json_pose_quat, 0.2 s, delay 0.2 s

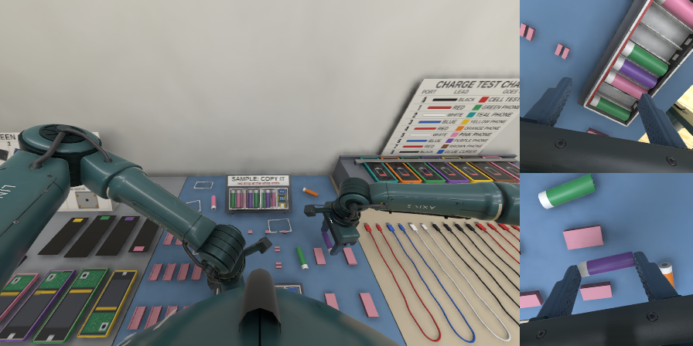R 377 -213 60, 1 0 -100, 100 9 1, 64. L 250 63 70, 1 0 -100, -95 -30 -1, 79. Base. Head 0 41. Camera 114 0 564, 75 0 -66, 0 -100 0
{"right": {"position": [0.377, -0.213, 0.060], "rotation": [0.002, 0.675, 0.738, 0.003], "gripper": 0.064}, "left": {"position": [0.250, 0.063, 0.070], "rotation": [0.004, -0.807, 0.591, -0.001], "gripper": 0.079}, "base": [0.000, 0.000, 0.000], "head": [0.000, 0.721]}

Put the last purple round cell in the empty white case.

{"right": {"position": [0.340, -0.168, 0.079], "rotation": [0.004, 0.354, 0.935, 0.000], "gripper": 0.062}, "left": {"position": [0.324, 0.129, 0.080], "rotation": [0.003, -0.967, 0.256, -0.004]}, "head": [-0.002, 0.720]}
